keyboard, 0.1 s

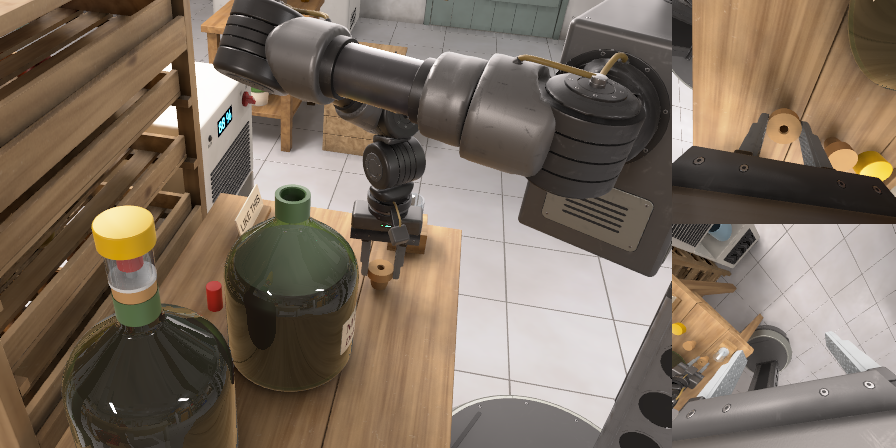R 264 331 1293, 0 100 0, 62 0 79, 110. L 111 677 823, 0 100 0, -99 0 12, 42. Base. Camera 715, 3 58 81, 100 -5 0

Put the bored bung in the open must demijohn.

L> r9 x4
